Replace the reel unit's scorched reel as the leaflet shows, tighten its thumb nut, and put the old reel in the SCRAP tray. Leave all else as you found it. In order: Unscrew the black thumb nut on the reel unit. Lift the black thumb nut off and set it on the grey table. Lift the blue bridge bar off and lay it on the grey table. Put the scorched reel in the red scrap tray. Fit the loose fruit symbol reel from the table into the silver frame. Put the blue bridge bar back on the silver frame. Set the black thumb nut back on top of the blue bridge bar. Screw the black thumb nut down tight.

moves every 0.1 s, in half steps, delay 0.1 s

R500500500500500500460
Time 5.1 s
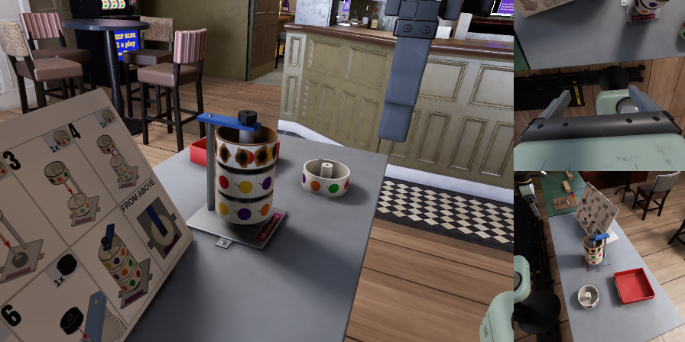C527 R533524326500600501540500592110e622472334

R493502514500508500460
R482506539500524500460
R470512564500542500500
R460514582500556500460
R456516592500568500473
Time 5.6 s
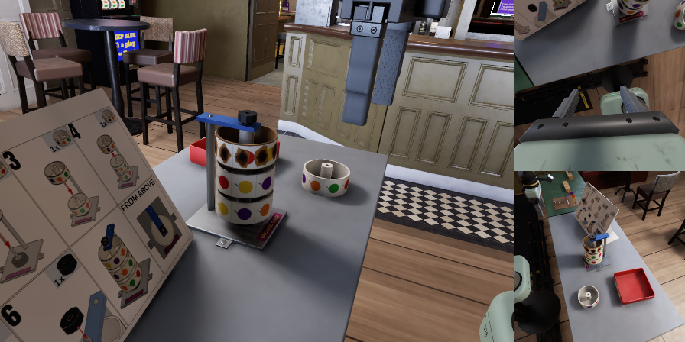C527 R528525336500600500560500580068e619472334

R455516595500576500500
R455516595500580500500
R457518594500580500500
R457520594502582499500
R456518592502584499500
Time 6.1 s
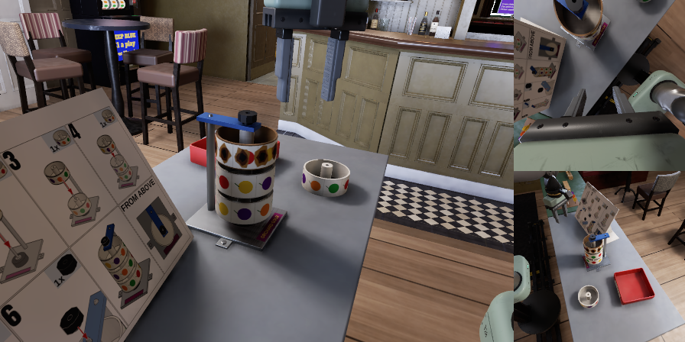C527 R516530362501600500598499518050e604473336

R454520593501582502500
R457522594501578502500
R458522591500574500500
R457524590502568499500
R464526576502554499500
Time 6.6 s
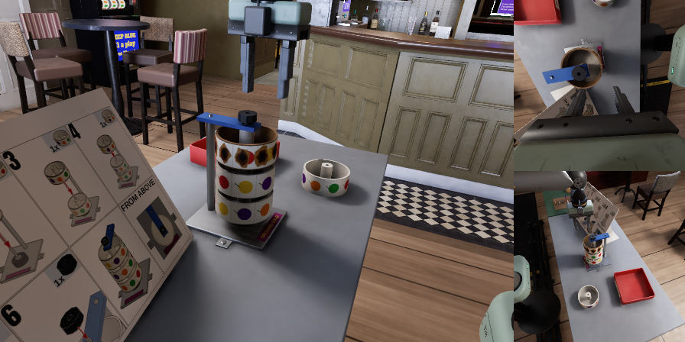C527 R504536388501600499584499446050e584480343

R476524553501536502500
R487516530501520502500
hold
hold
R499500498
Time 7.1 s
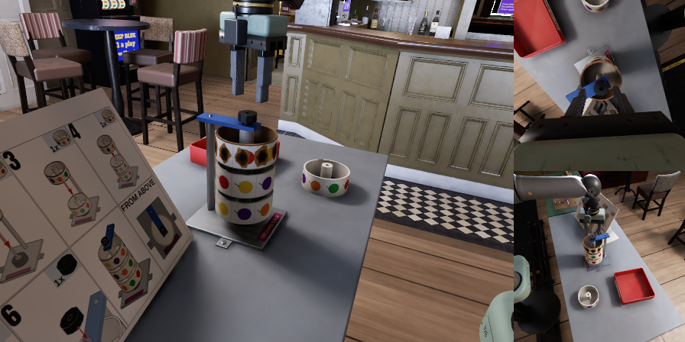C527 R499540398501600500568499427050e574486348

R498500501500500500500
R498508496
R500522489
R498532490
R499536494
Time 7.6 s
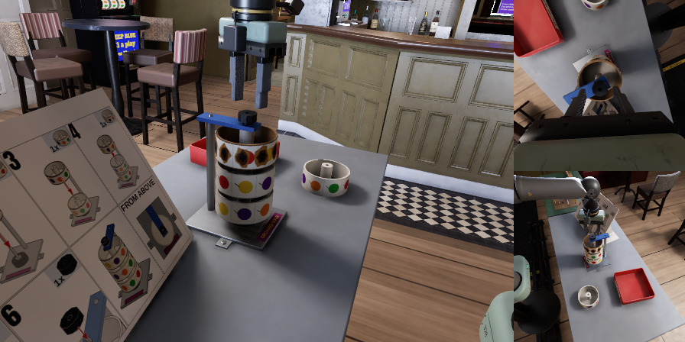C527 R499543397501600500568499427050e574485348

R499532498
R500524500
R500514500
hold
hold
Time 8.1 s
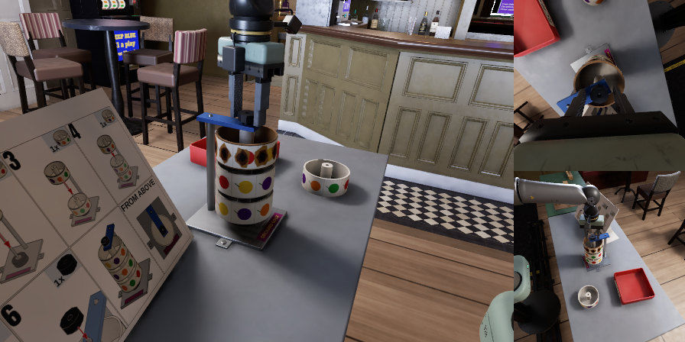C527 R499550396501600500569499427050e574485347

R500500500500500500460
R500500500500500500460
R500500500500500500460
R502500499500500500490
R502500499500500500490
R502500499500500500490
hold
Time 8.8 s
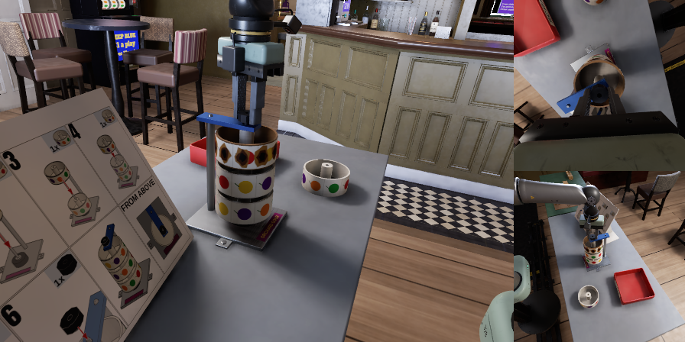C527 R498550396500600500569500427031e574485347

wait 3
R500500500500456500500
R500500500500412500500
R500500500500398500500
R500500500500398500500
R500500500501396502500
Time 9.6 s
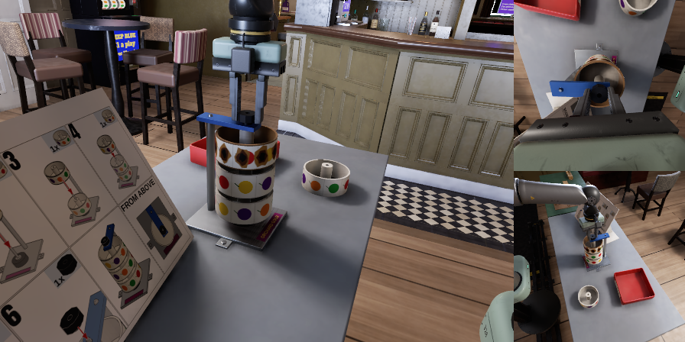C527 R499550396501600500598499480031e575485349

R500500500501396502500
R500500500501396502500
R500500500499396503500
R498500501499396503500
R498500501499404503500
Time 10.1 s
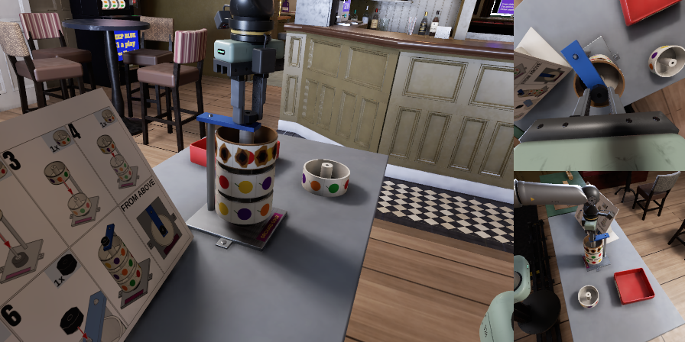C527 R499549396501600501570499571031e577485353

R498500501499440503500
hold
hold
hold
R498500501498456501500
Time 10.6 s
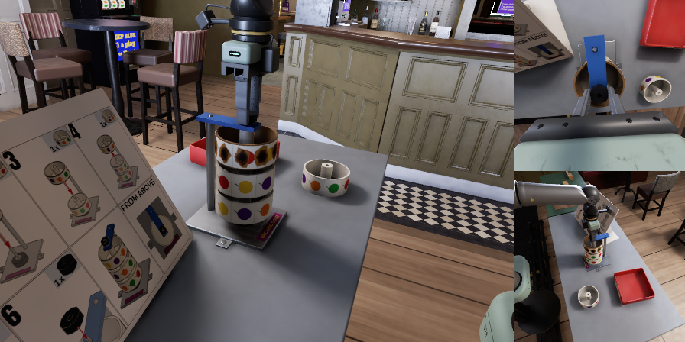C527 R499549396501600501540499592031e578484354

R498500501498412501500
R497500499498398501500
R497500499498398501500
R497500499498396501500
R499500498498396501500
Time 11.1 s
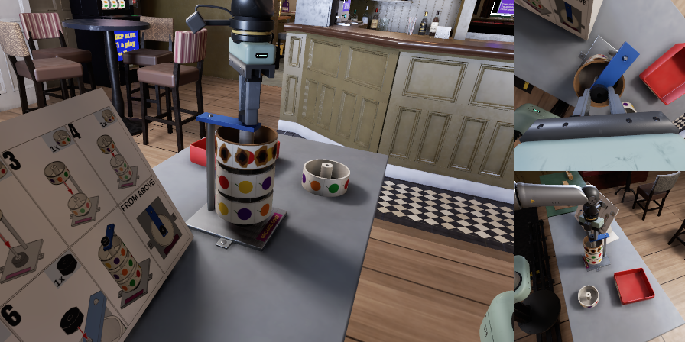C527 R499549396500600501461499592031e580484357

R499500498498396501500
R499500498498396501500
R499500498498396501500
R499500498498396501500
R499500498498398501500
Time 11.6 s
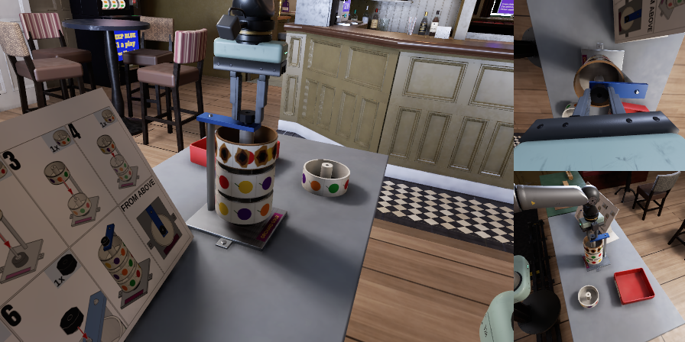C527 R499549397500600501402499518031e582485360

R501500497498398501500
R501500497498396501500
R501500497499404498512
R501500497499440498500
hold
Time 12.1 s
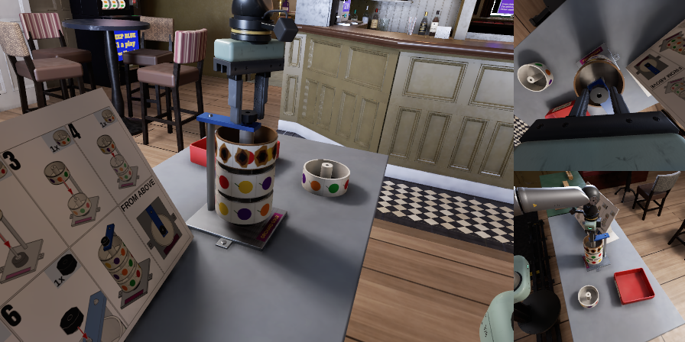C527 R498549396500600500426500433043e583485365

R501500502498498501500
R500500500498508501500
R500500500500550500500
R500500500500594500500
R500500500500614500500
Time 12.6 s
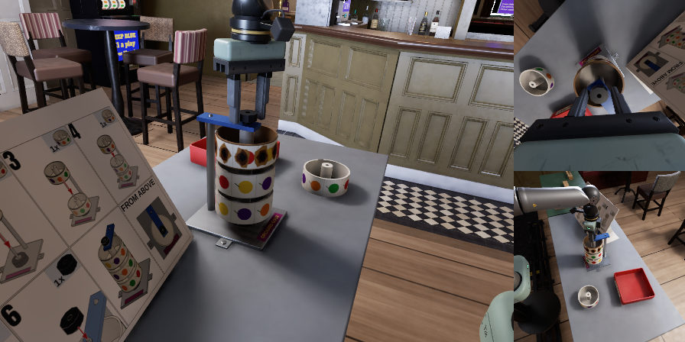C527 R498549396500600500413500451043e583485364

R500500500499618498500
R500500500499618498500
R500500500500616500500
R500500500500616500500
R500500500499618498500
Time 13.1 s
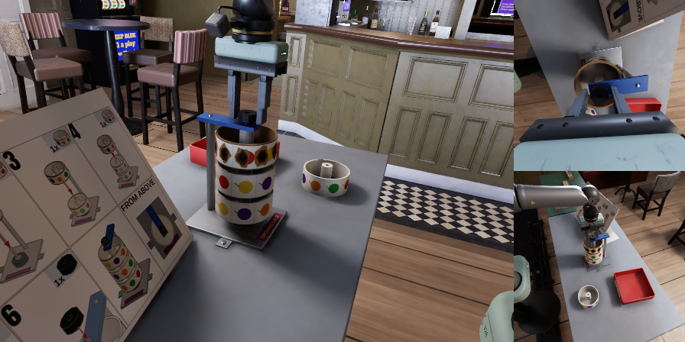C527 R499549396499600500417499556043e581485360

R500500500499618498500
R500500500499616498500
R500500500500616500500
R500502500500616500500
R500500500499618498500
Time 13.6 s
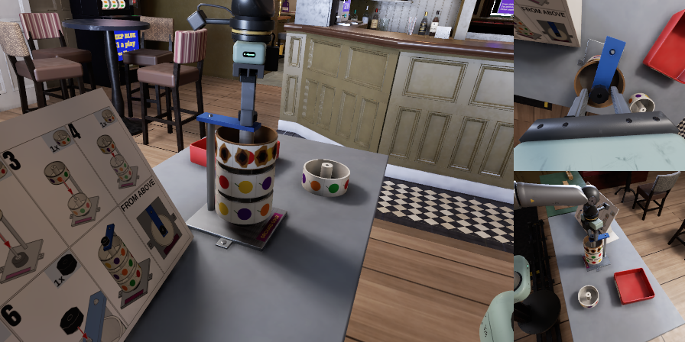C527 R499549396499600500514500599043e579484356

R498500501499618498500
R500500500500616500500
R502500499500616500500
R500500500499616498500
R498500501499618498500
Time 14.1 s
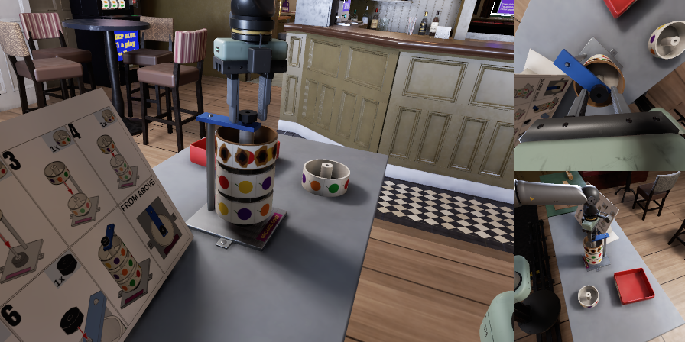C527 R499549396500600500595500530043e577484352

R500500500500618500500
R502500499500616500500
R500500500500616500500
R500500500500616500500
R500500500500618500500
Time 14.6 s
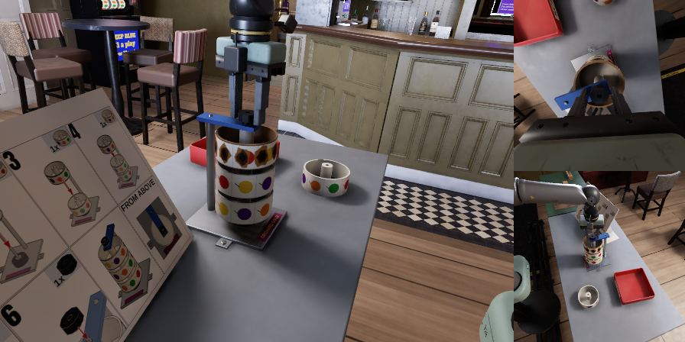C527 R498549396500600500569500428043e574485348

R500500500499612498500
R499500498499582498500
R500500500500550500460
R500500500501524502460
R500500500500506500460
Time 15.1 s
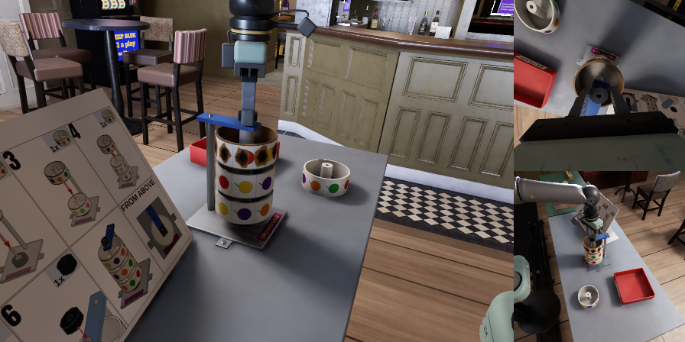C527 R499549396500600499499499400032e572486345

hold
R500500500500492500500
R500500500500452500500
R500500500500410500500
R500500500500392500500
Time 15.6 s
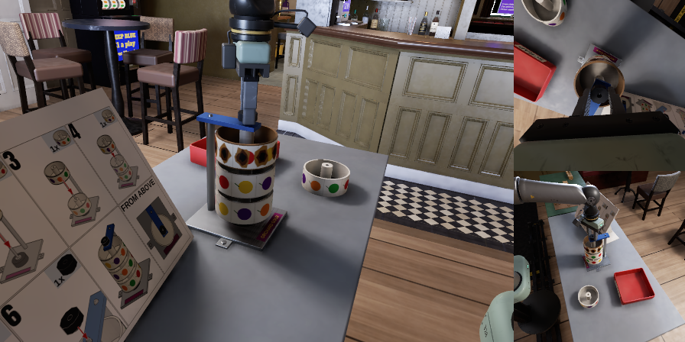C527 R499549396500600500523500403032e572486345

R500500500500390500500
R500500500500390500500
R500500500501390502500
R500500500501388502500
R500500500500390500500
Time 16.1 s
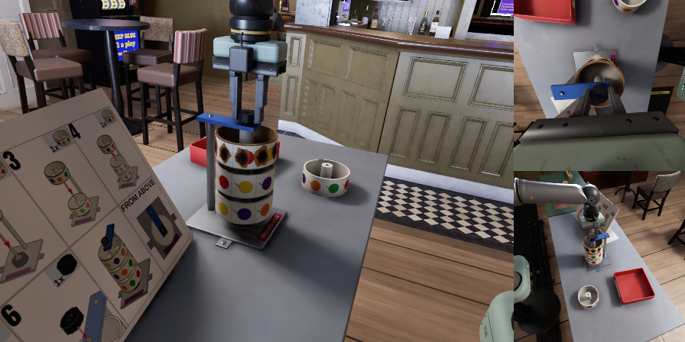C527 R499549396500600501596500472032e575485349

R500500500500390500500
R500500500500388500500
R500500500500388500500
R500500500500390500500
R500500500500390500500
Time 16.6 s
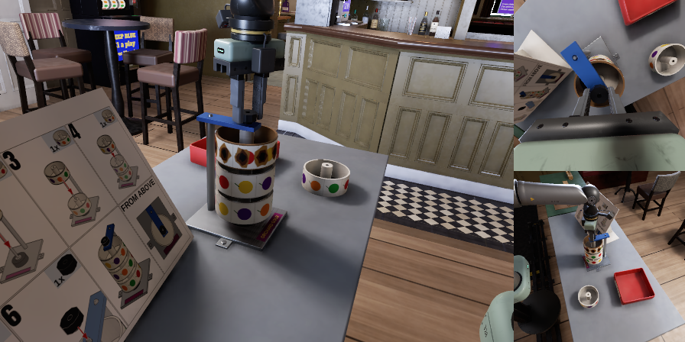C527 R499549396500600501572499570032e577485353

R500500500500390500500
R500500500500388500500
R500500500500388500500
R500500500500390500500
R500500500500390500500
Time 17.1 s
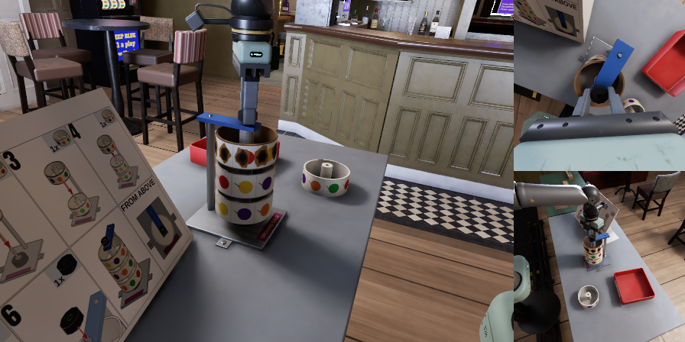C527 R499549396500600501474499597032e580484356

R499500498498388501500
R499500498498388501500
R499500498500390500500
R500500500501390502500
R500500500501390502500
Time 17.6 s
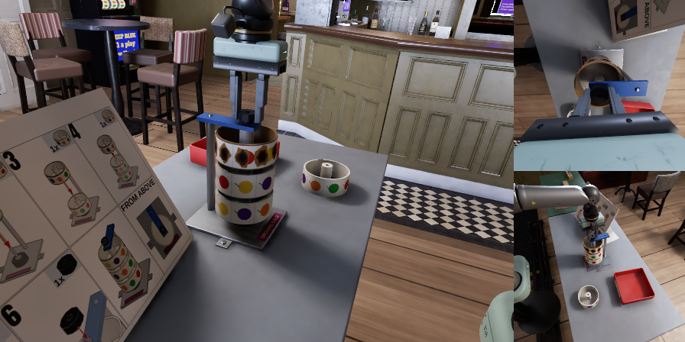C527 R498549396500600500403500525031e581485361

R500500500501388502500
R499500498498390501500
R499500498498396501500e504502509
R500500500498436501500
R500500500499478503500
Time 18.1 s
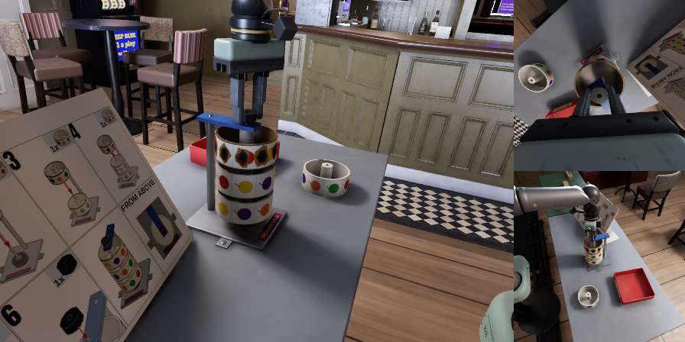C527 R498549396500600500426500433031e583486364

hold
hold
R500500500500500500511
hold
hold
hold
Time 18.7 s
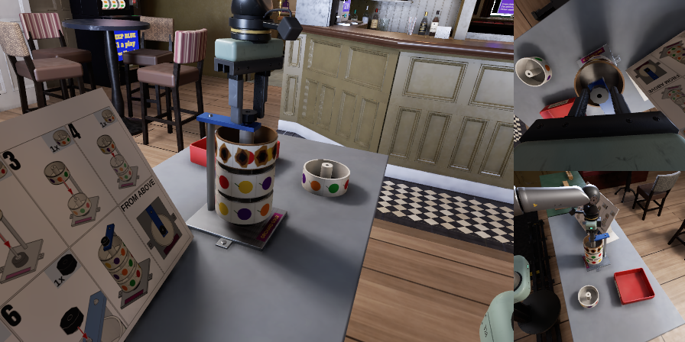C527 R499549396501600500429500430042e583486364

R499500498498508501500
R499500498500550500500
R500500500500594500500
R500500500500614500500
R501500502500616500500
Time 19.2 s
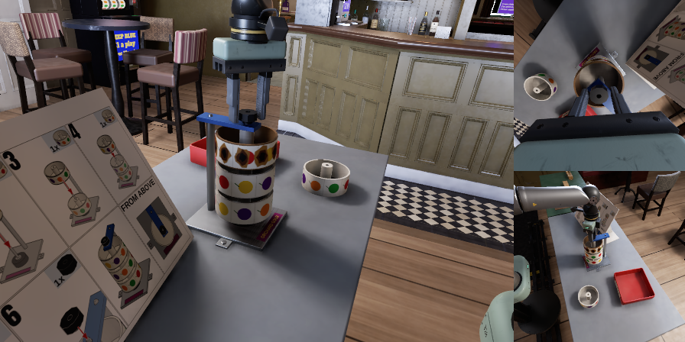C527 R498549396500600500408500461042e582485363

R500500500500616500500
R500500500499618498500
R500500500499618498500
R500500500499616498500
R500500500500616500500
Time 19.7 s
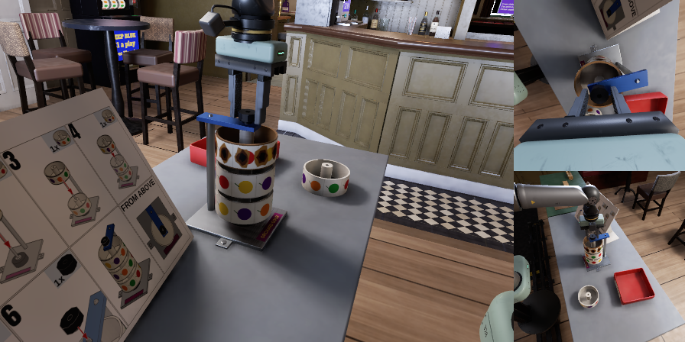C527 R498549396500600500425500566042e580485358

R500500500500618500500
R500500500499616498500
R500500500499616498500
R500502500500618500500
R500500500500618500500
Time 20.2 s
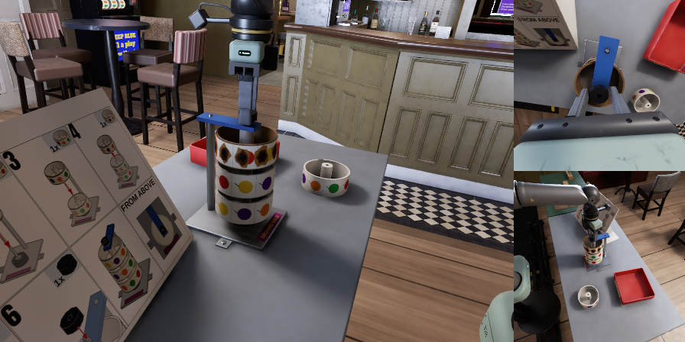C527 R498549396500600500525500597042e578484354

R500500500499616498500
R500500500499616498500
R500500500500616500500
R500500500500616500500
R500500500500618500500
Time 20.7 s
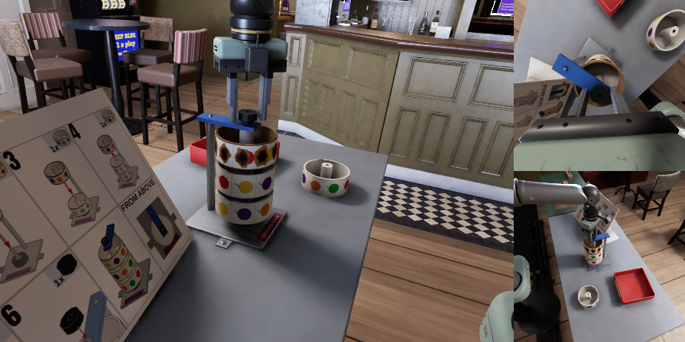C527 R499549396500600500598500520042e576485351

R500500500499618498500
R500500500499616498500
R500500500500616500500
R499500498500618500500
R500500500500612500500
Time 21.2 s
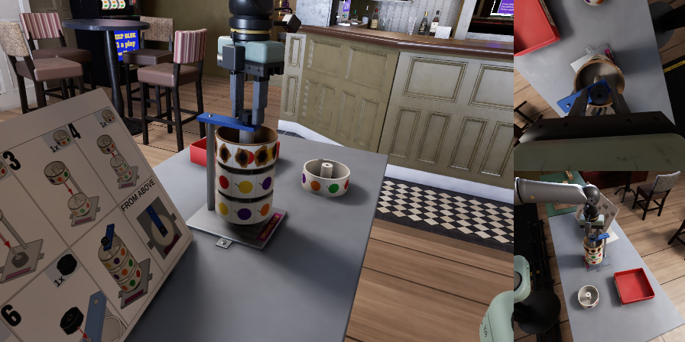C527 R499549396500600500561499421042e573486347

R498500501502582499500
R500500500500550500460
R500500500500524500460
R502500499500506500469
hold
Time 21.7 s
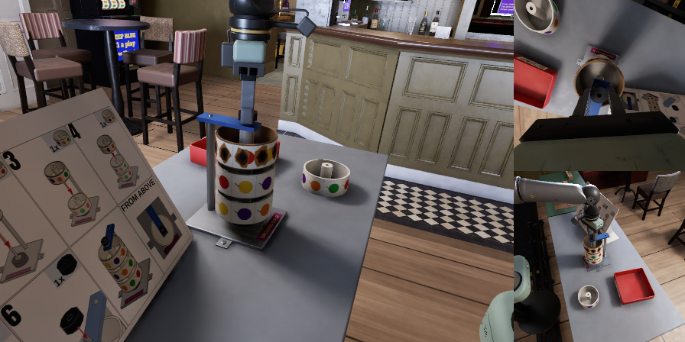C527 R498549396500600500499500400031e572486344

R502500499500492500500
R502500499500452500500
R502500499500410500500
R502500499500390500500
R502500499500388500500
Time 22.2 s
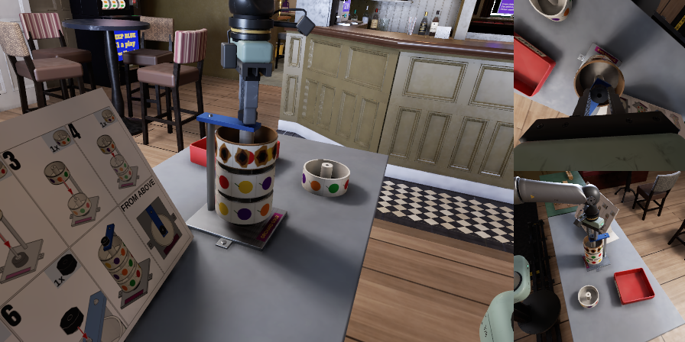C527 R498549396500600500532500405031e573486345

R500500500500388500500
R500500500501386502500
R500500500501388502500
R500500500501388502500
R500500500501388502500
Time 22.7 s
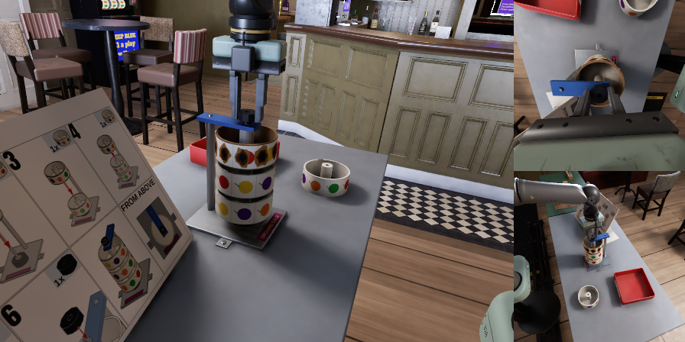C527 R499549396501600500598499482031e575485349

R500500500501390502500
R500500500499390503500
R498500501498388501500
R498500501498388501500
R498500501499388503500
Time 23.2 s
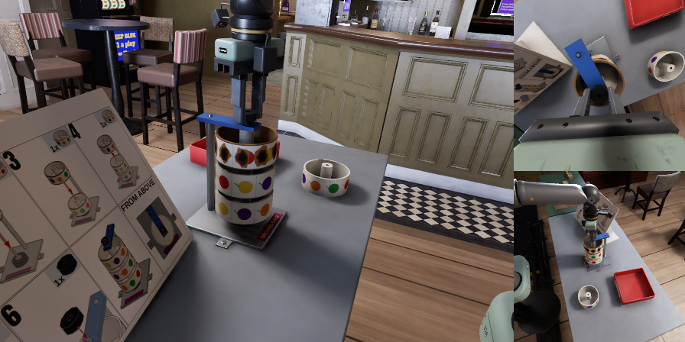C527 R499549396501600501564499577031e577485353

R498500501499390503500
R497500499498390501500
R497500499498390501500
R497500499498390501500
R499500498498388501500
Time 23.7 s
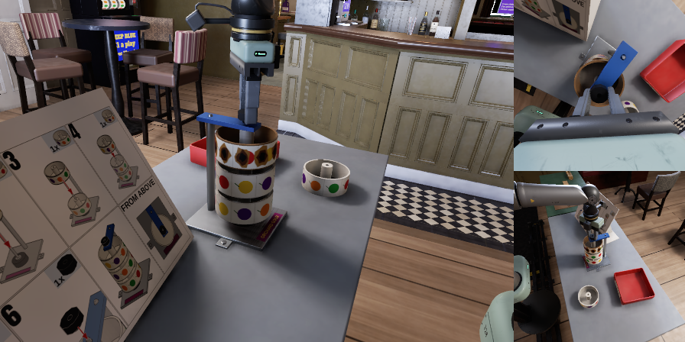C527 R499549396500600501465499594031e580484357

R499500498498388501500
R499500498498388501500
R499498498498390501500
R499498498498390501500
R499496498498388501500
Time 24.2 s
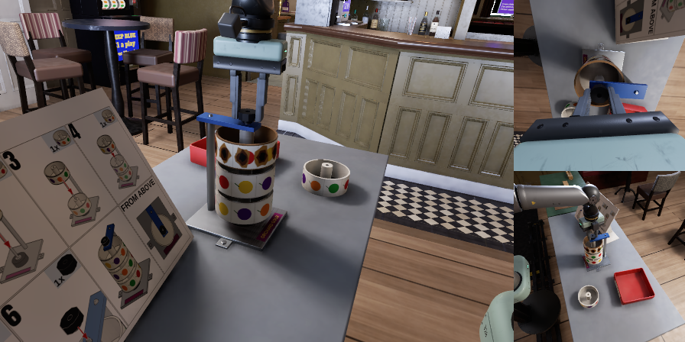C527 R499549397500600500401500515031e581485361

R501496497498388501500
R501496497499398503500
R501496497498436501500
R501496497498478501500
hold
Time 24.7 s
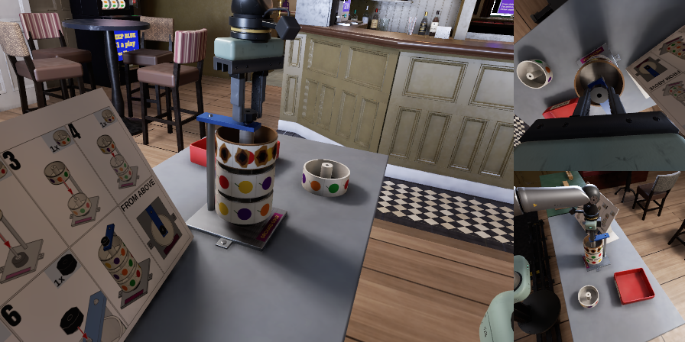C527 R498549397500600500427500431031e583486365

hold
R500500500500500500500
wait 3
R500500500500500500511
hold
hold
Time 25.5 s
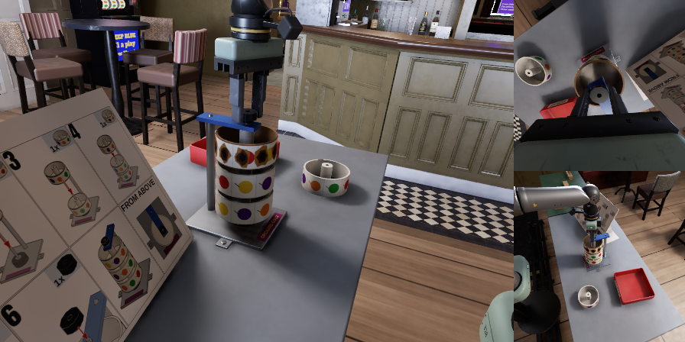C527 R498549396500600500429500430042e583486365

hold
R502498499498520501500
R502498499498566501500
R500498500500602500500
R499498498500614500500
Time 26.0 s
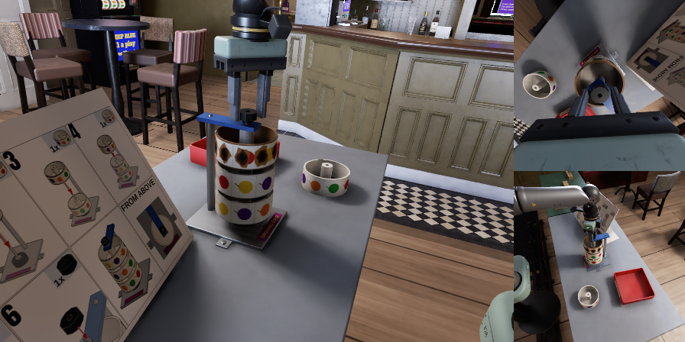C527 R499549396500600500410499457042e583485364

R500498500499618498500
R500500500499618498500
R500502500499616498500
R500500500500616500500
R500500500500618500500
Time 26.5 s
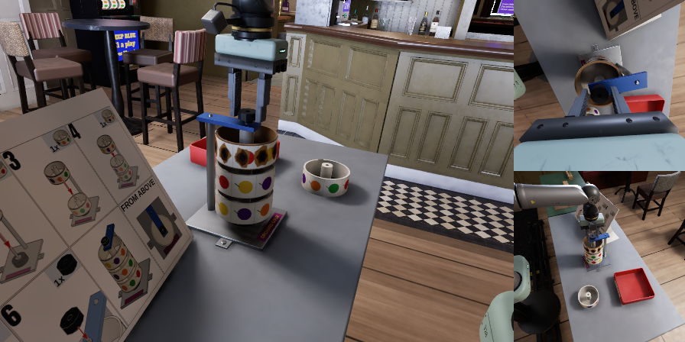C527 R499548396499600500421500562042e581485359

R499502498499618498500
R500500500499616498500
R500500500500616500500
R501500502500616500500
R500500500499618498500
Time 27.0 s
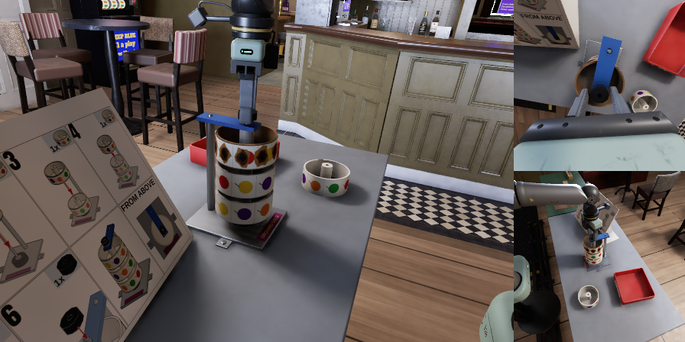C527 R499548396499600500521500598042e579484355

R500502500499618498500
R500502500500616500500
R500500500500616500500
R500500500499618498500
R500500500499618498500
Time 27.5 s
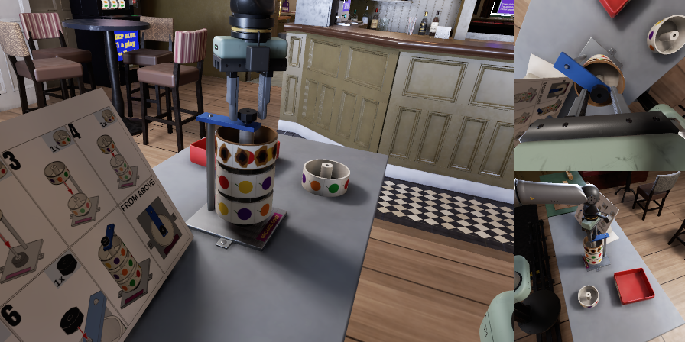C527 R499549396500600500597500524042e577485351

R500502500500616500500
R500500500500616500500
R500500500500616500500
R500500500500618500500
R499500498500618500500
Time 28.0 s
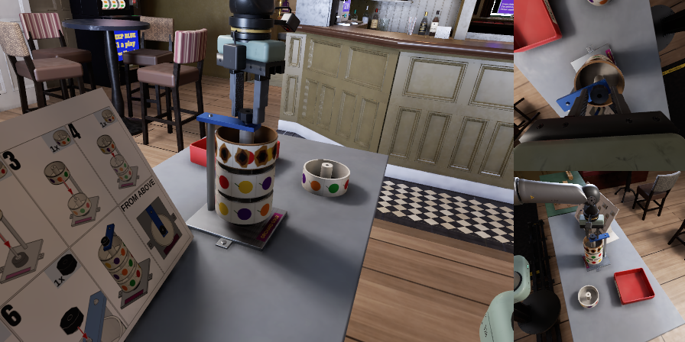C527 R499549396500600500564500423042e574485348

R500500500500604500500
R500502500500572500500
R500500500500542500460
R500500500500518500460
R500500500500504500464
